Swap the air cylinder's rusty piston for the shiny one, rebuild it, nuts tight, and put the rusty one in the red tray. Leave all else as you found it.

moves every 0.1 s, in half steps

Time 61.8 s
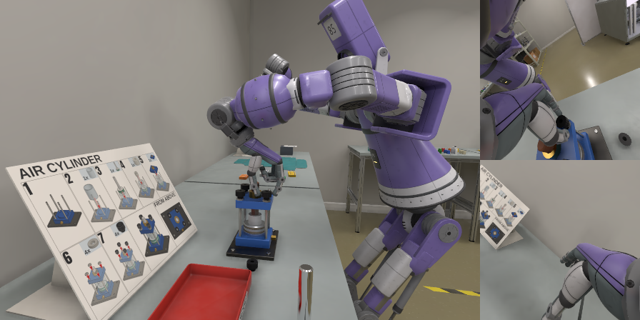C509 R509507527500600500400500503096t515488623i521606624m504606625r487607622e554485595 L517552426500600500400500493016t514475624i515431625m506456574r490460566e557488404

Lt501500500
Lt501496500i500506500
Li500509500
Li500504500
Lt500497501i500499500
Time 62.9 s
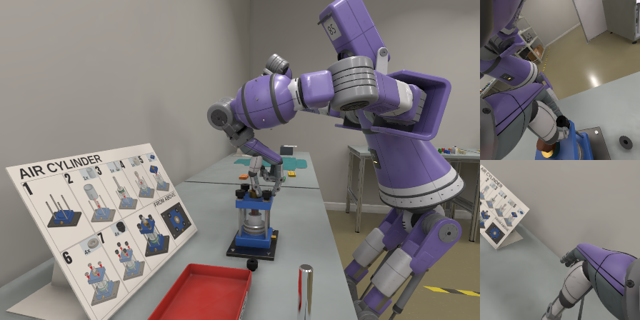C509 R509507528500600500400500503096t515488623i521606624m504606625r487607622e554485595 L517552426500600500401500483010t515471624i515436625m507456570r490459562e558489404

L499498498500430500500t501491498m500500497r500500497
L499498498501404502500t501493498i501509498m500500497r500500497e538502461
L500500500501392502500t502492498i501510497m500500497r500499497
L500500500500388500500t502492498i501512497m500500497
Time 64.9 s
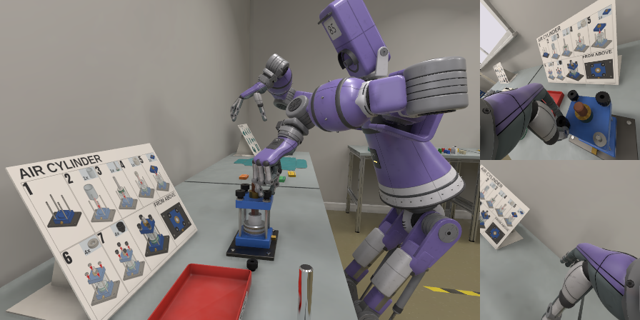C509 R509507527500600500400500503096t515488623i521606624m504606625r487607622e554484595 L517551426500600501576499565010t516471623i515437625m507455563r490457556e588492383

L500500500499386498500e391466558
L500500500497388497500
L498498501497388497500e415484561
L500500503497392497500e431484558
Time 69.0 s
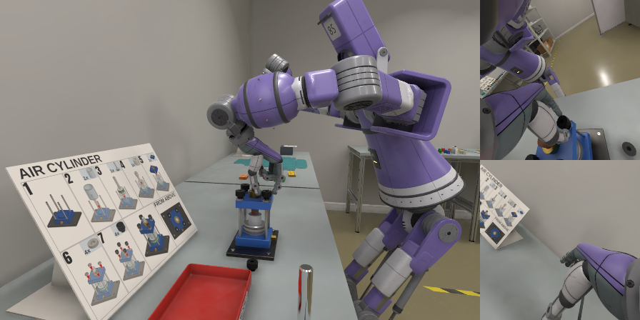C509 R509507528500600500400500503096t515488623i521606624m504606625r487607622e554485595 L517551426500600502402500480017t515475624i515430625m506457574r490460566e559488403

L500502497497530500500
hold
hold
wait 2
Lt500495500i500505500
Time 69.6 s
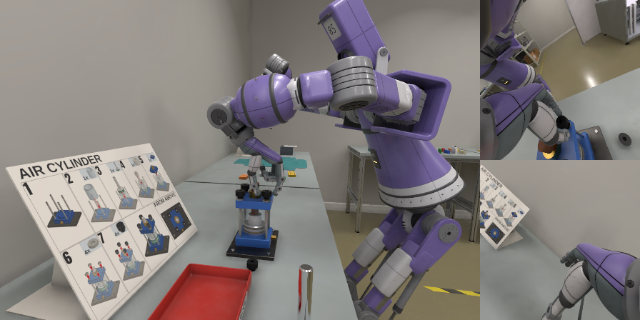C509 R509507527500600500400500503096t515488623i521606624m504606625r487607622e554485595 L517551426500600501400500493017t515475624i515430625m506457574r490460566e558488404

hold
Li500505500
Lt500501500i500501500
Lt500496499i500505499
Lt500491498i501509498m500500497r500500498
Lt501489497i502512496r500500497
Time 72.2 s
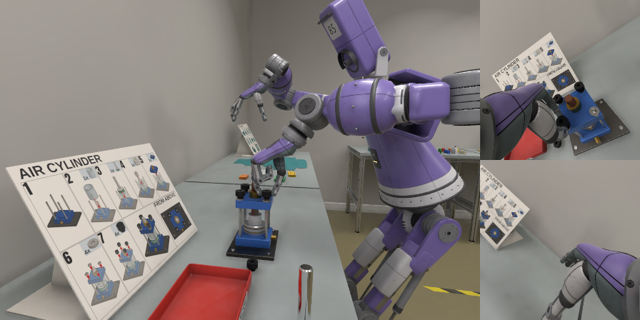C509 R509507527500600500400500503096t515488623i521606624m504606625r487607622e554484595 L517551426500600501600500499009t514470624i516436625m506455563r490457556e601496379

L498500501497398500500e424474519
L498502501497394500500
L498500501497390500500e391466545
L498500501499390498500e393462554
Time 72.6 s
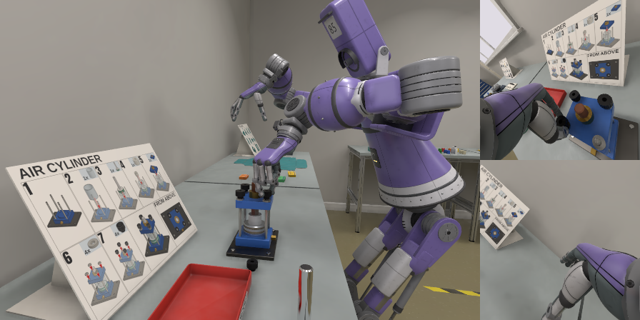C509 R509507527500600500400500503096t515488623i521606624m504606625r487607622e554484595 L517551426500600501571499571009t515470624i516436625m506455563r490457556e583490385

L500500500499388498500
L500500500497386497500e412484561
L498500501497388497500e427488559
L498500501497406497500e446482550
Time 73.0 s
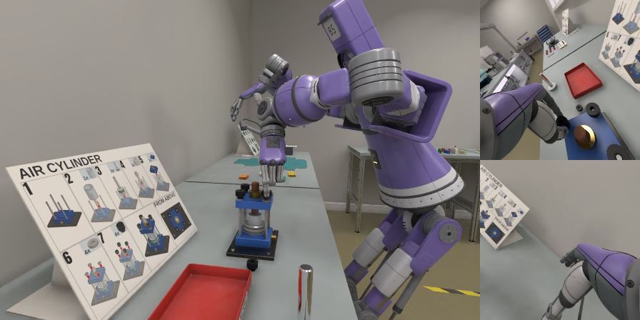C509 R509507528500600500400500503096t515488623i521606624m504606625r487607622e554485595 L517551426499600501494499600009t515470624i516436625m506455563r490457556e565486397

L500500500497432497500e465480536
L500500500499460498500
L500500500500484497500
hold
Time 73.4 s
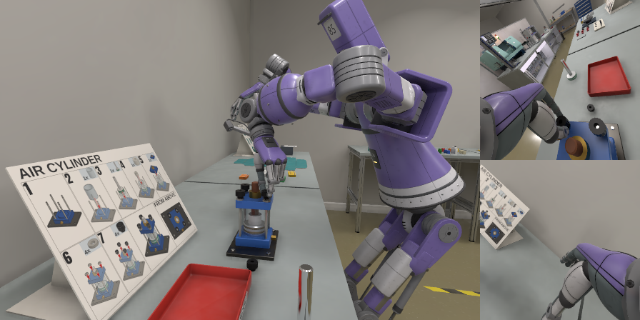C509 R509507528500600500400500503096t515488623i521606624m504606625r487607622e554485595 L517551426500600500462500592009t516470624i515436625m506455563r490457556e560484402

L500500500
hold
L500496500
L500492500e498490501
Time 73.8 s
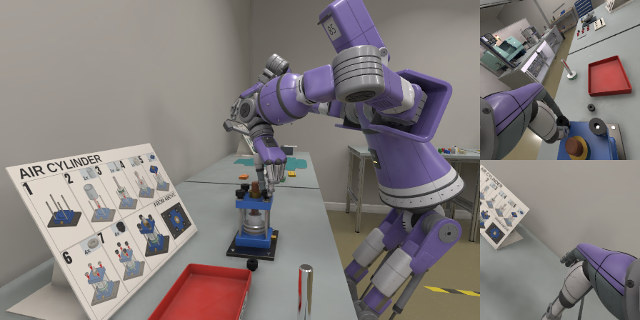C509 R509507528500600500400500503096t515488623i521606624m504606625r487607622e554485595 L517551426500600500462500592009t516470624i515436625m506455563r490457556e560484402

L500490500e501486504
L500488500e503484503
L500490500e503488500
L500490500e503490500
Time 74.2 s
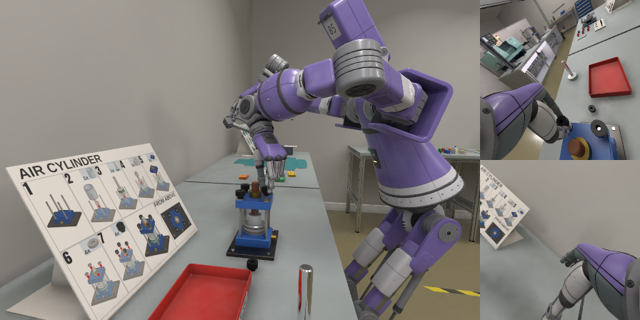C509 R509507528500600500400500503096t515488623i521606624m504606625r487607622e554484595 L517548426500600500462500592009t517470624i515436625m506455563r490457556e561481403

L500492500e500492503
hold
hold
L500500500
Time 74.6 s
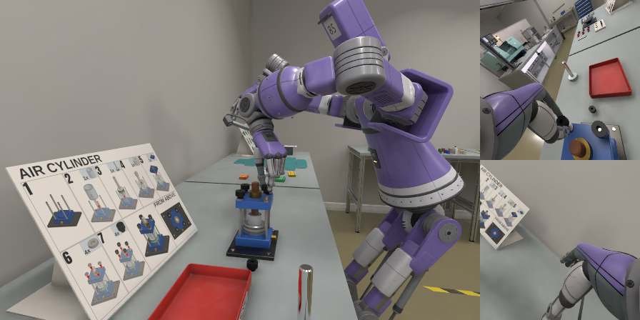C509 R509507528500600500400500503096t515488623i521606624m504606625r487607622e554484595 L517547426500600500462500592009t517470624i515436625m506455563r490457556e561480403

L500498500500504500500
L500490500500518500500
L502486493500538500500
L505504472500566500500
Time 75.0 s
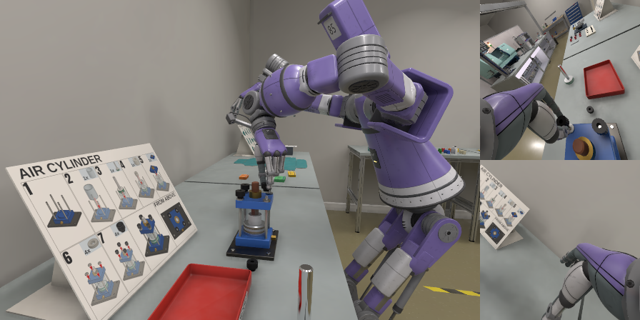C509 R509507528500600500400500503096t515488623i521606624m504606625r487607622e554484595 L517546425501600500475500597009t517470624i515436625m506455563r490457556e563479401

L506526452501594502500e578516431
L507542441501608502500e607542416
L507550438501614502500e635576414
L510552435500612500500e653584429
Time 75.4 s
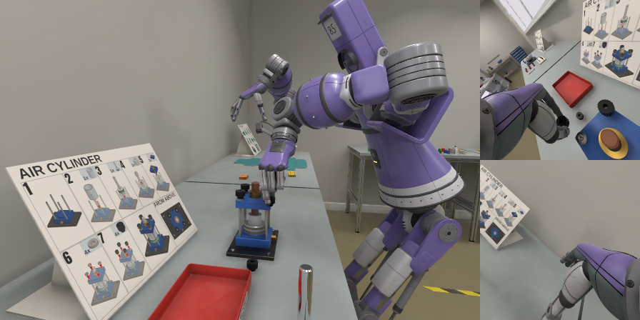C509 R509507527500600500400500503096t515488623i521606624m504606625r487607622e554485595 L518554414501600501550499587009t517470624i515436625m506455563r490457556e584488385

L509548434500612503500e655574449
L508542442500598503500e628554476
Re498500501 L508542448500588503500e594532489
L506538452501580502500t500489497
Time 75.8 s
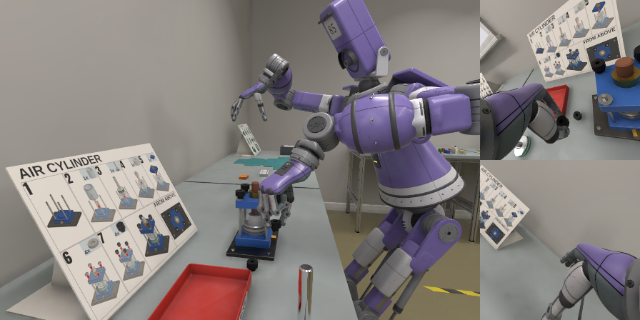C509 R510507527500600500400500503096t515488623i521606624m504606625r487607622e554485595 L520563401501600500596499529009t517470624i515436625m506455563r490457556e611500378

L506532458501568502500
L504526462503560503500
L504526462501558502500
L502528466500558500500
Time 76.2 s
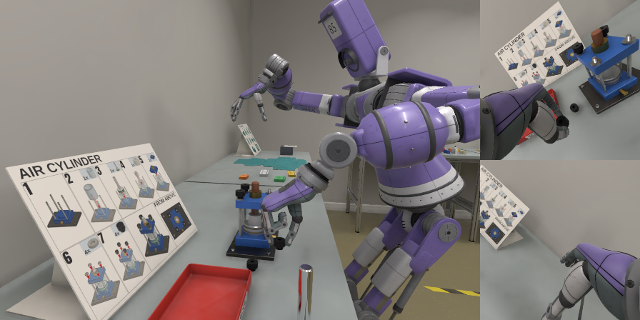C509 R509507527500600500400500503096t515488623i521606624m504606625r487607622e554485595 L521569394501600500599499486009t516470624i515436625m506455563r490457556e615500378

L502532475500560500500
L501536483501562502500
L501538486500562503500e446500505
L501542489500558503500e440502510
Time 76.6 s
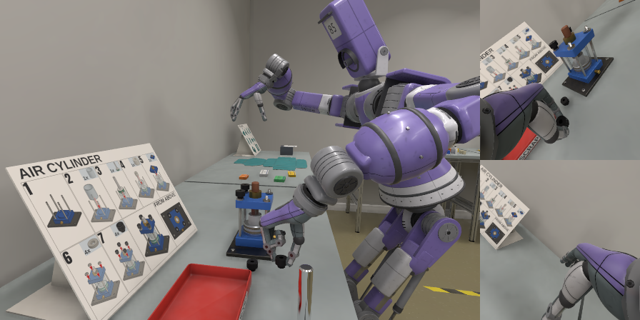C509 R509507528500600500400500503096t515488623i521606624m504606625r487607622e554485595 L522577388501600500583500444009t516470624i515436625m506455563r490457556e605499379

L500546497500546500500e442510513
L498540501500530500500
L501528502500512500500
L500512500
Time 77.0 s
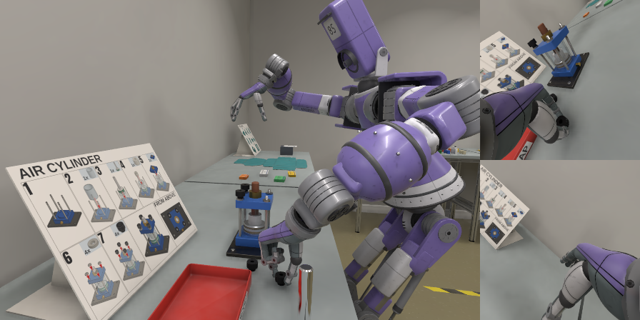C509 R509507527500600500400500503096t515488623i521606624m504606625r487607622e554485595 L522586388500600500563500422009t516470624i515436625m506455563r490457556e596501380

L500506500
hold
hold
L500502500500504500500t501492498i501508498
Lt500497499i500503499
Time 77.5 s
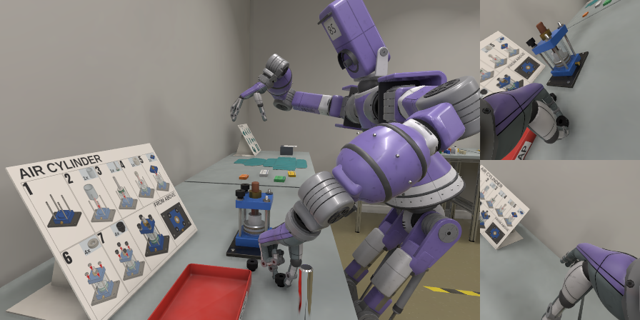C509 R509507528500600500400500503096t515488623i521606624m504606625r487607622e554485595 L522587388500600500562500421009t516470624i515436625m506455563r490457556e595501381

L500502500500498500500t500501500i500499500
L500502500500494500500t500501500i500499500
L500500500500500500500t500502500i500498500
L500498500500506500500t500502500i500498500
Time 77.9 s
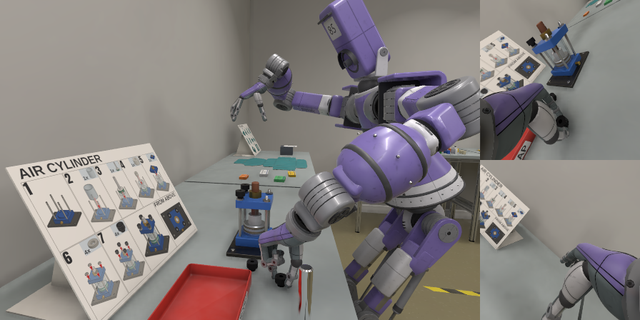C509 R509507528500600500400500503096t515488623i521606624m504606625r487607622e554485595 L522587388500600500563500422012t515472624i515434625m506455563r490457556e596501381

L500488500500502500500t500503500i500497500
L500474500500500500500i500497500m500501504r500501503
L500452500500512500500t500502500m500500506r500502506
L497434505500530500500m500500506r500502507
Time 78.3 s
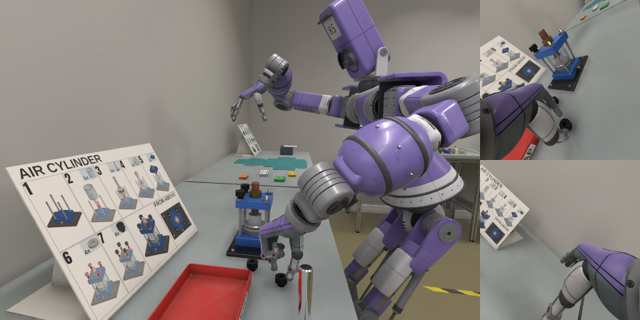C509 R509507527500600500400500503096t515488623i521606624m504606625r487607622e554485595 L522581388500600500559500419016t515475624i515431625m506456567r490459559e597500380

L486424526500556500500m500500503r500501506
L474418549500580500500m500500502r500500504
L466426567499586498500m500500502
L461434577499586498500m500500502e396476546
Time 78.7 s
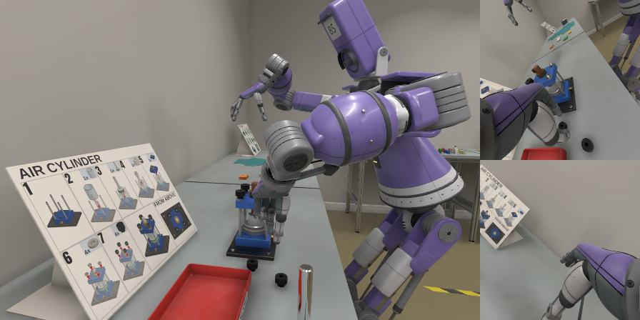C509 R509507527500600500400500503096t515488623i521606624m504606625r487607622e554485595 L517564397499600500511500401017t515475624i515430625m506456570r490460565e586498384

L456432584500588497500m500500502r500500501e387470562
L456432584500588497500m500500502
L459434584499588498500m500500502
L458438582500588500500m500500502
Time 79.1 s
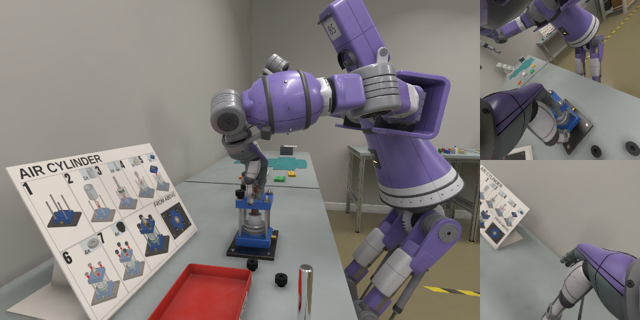C509 R509507527500600500400500503096t515488623i521606624m504606625r487607622e554485595 L508549414500600500447500415017t515475624i515430625m506456573r490460566e563492398

L461452577500588500500e411478602
L466468573499590498500e422478608
L477504547499574498500e446492584
L489540523500556500500
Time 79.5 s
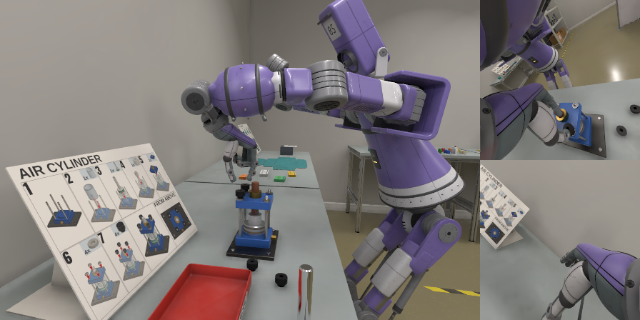C509 R509507528500600500400500503096t515488623i521606624m504606625r487607622e554485595 L501543429500600500407500463017t515475624i515430625m506456574r490460566e547488419

L497550505500530500500
L500540500500510500500
L500522500
hold
